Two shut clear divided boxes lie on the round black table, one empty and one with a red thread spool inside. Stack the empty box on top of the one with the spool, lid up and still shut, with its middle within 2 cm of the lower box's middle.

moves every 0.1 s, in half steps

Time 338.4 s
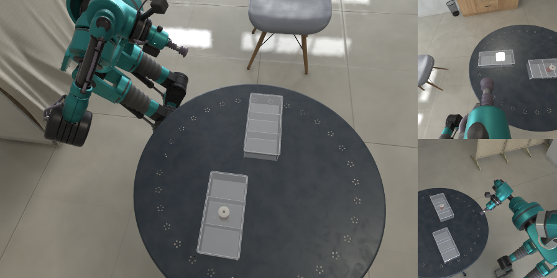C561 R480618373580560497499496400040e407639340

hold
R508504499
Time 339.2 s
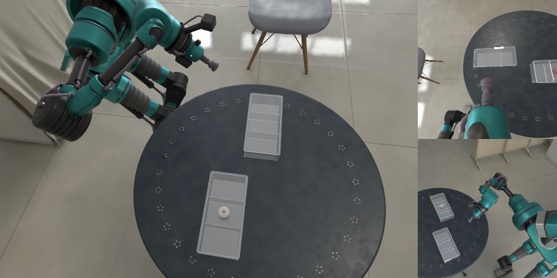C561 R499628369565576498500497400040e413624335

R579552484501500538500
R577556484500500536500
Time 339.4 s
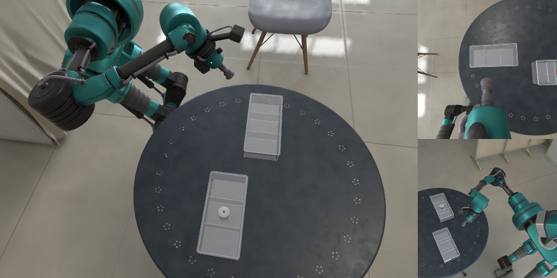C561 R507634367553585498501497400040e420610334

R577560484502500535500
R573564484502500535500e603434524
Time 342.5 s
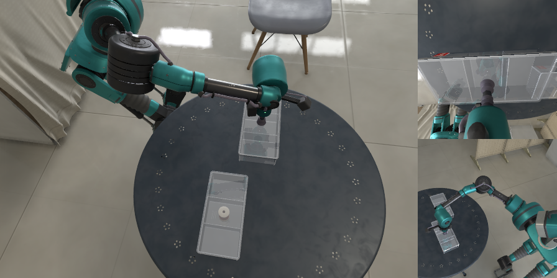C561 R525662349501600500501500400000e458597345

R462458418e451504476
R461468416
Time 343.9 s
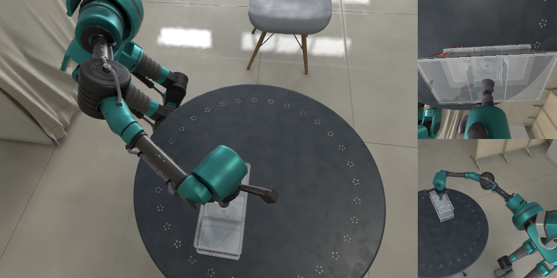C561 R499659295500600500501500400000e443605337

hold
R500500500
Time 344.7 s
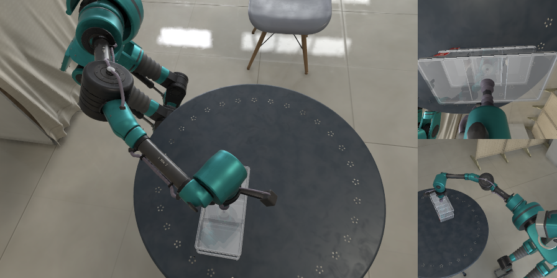C561 R499664295500600500501500400000e443607337

R500512500
R500508500
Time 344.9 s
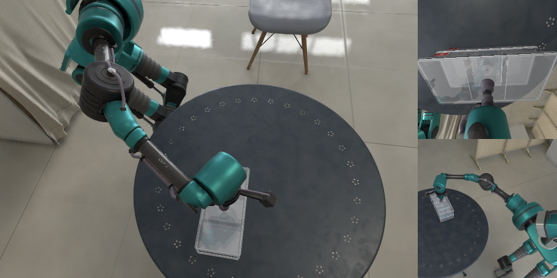C561 R499665295500600500501500400000e443607337

hold
hold
hold
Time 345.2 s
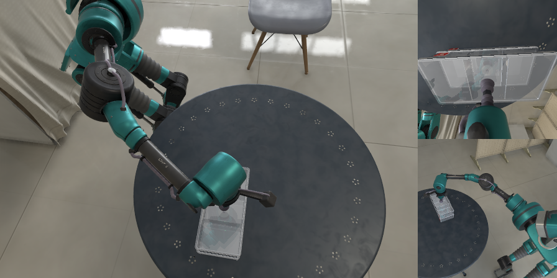C561 R499665295500600500501500400000e443607337

R500502500500500500530
hold
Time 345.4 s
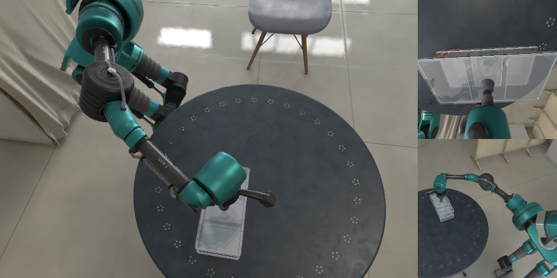C561 R499665295500600500501500400000e443607337

hold
hold
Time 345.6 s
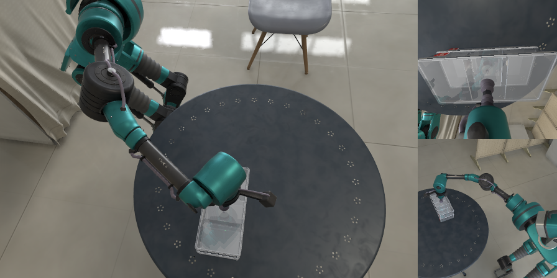C561 R499665295500600500501500400040e443607337

hold
hold
R500496500
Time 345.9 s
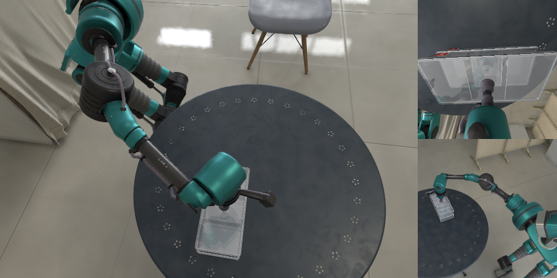C561 R499665295500600500501500400040e443607337

R500488500
R498474501497500497500
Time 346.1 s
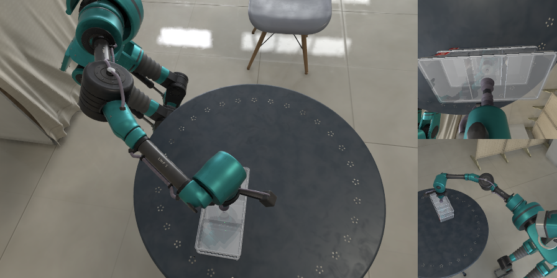C561 R499664295500600500501500400040e443607337

R499460503489500493500e468492493
R496450508481500488500e445492490
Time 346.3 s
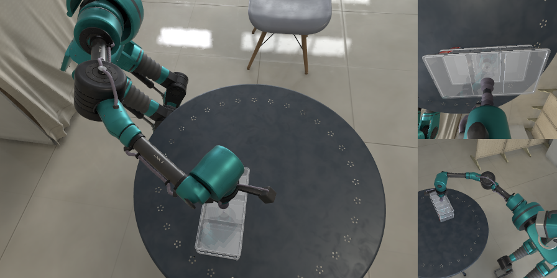C561 R498660296503600496501496400040e439606336

R493440511473500484500
R489436517470500481500
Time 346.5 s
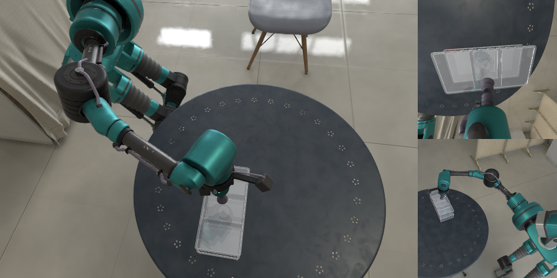C561 R498655296507599489501489401040e431605335

R487438522469500479500
R484440525470500481500
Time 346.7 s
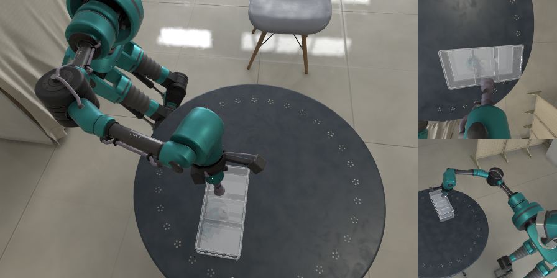C561 R496646299517595474499474403040e423609334

R481444530470500481500
R479452531470500481500
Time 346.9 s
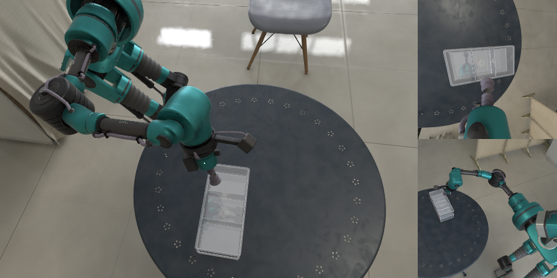C561 R494640303524590464497463407040e417616334

R482462526470502481500
R484472521472502482500
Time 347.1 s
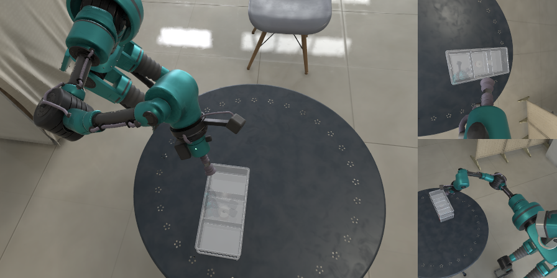C561 R493636305529585456494456411040e414624335

R488482515476500486500
R495490508484500491500
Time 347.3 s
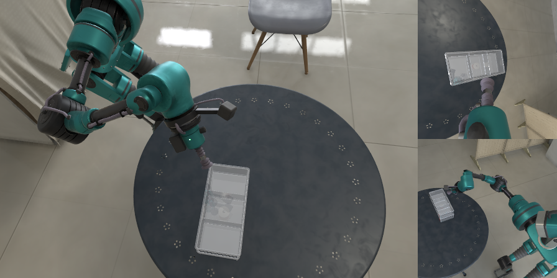C561 R491633308535576446490445417040e412630336

hold
R501500502
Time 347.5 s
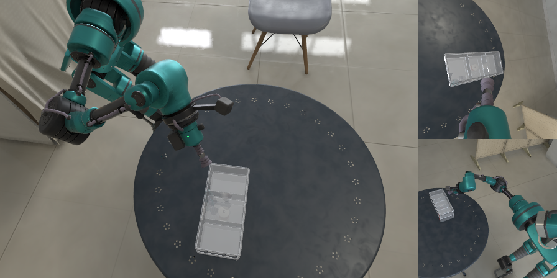C561 R491633308536574444489443418040e411631337

hold
hold
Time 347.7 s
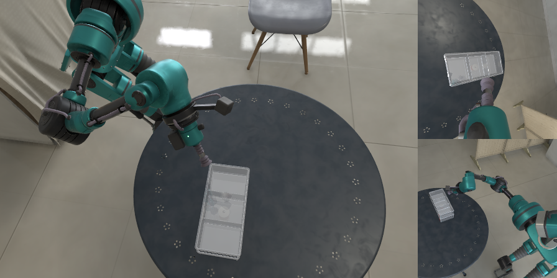C561 R491633308536574444489443418040e411630337

hold
hold
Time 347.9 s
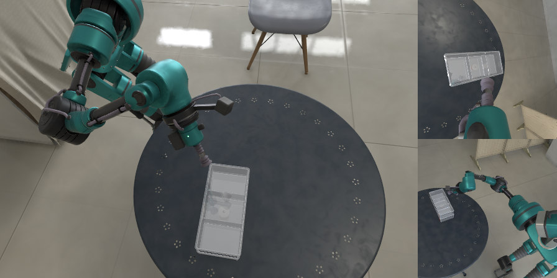C561 R491633308536574444489443418040e411630337

hold
hold
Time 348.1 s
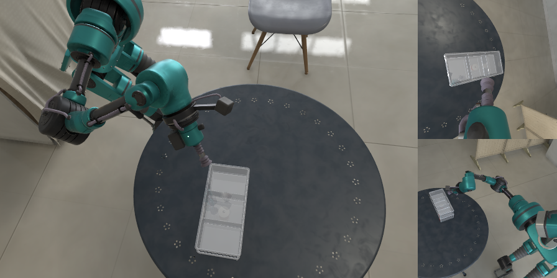C561 R491633308536574444489443418040e411630337

hold
hold
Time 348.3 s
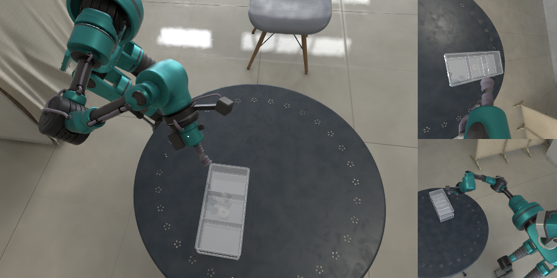C561 R491633308536574444489443418040e411630337

done
